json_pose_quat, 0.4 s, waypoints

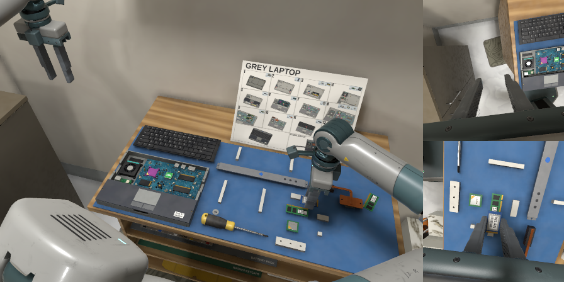R 490 -418 910, 0 0 -100, 98 -19 0, 29. L 699 334 1155, 0 0 -100, -19 -98 0, 50. Base. Camera -56 -180 1696, 69 6 -72, 8 -100 0
{"right": {"position": [0.490, -0.418, 0.910], "rotation": [0.002, 0.772, 0.636, -0.001], "gripper": 0.029}, "left": {"position": [0.699, 0.334, 1.155], "rotation": [0.001, -0.995, 0.097, 0.001], "gripper": 0.050}, "base": [0.000, 0.000, 0.000]}

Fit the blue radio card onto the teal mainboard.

{"right": {"position": [0.514, -0.248, 0.902], "rotation": [0.000, 0.771, 0.636, -0.002], "gripper": 0.023}, "left": {"position": [0.700, 0.335, 1.154], "rotation": [0.000, -0.995, 0.097, 0.002]}}
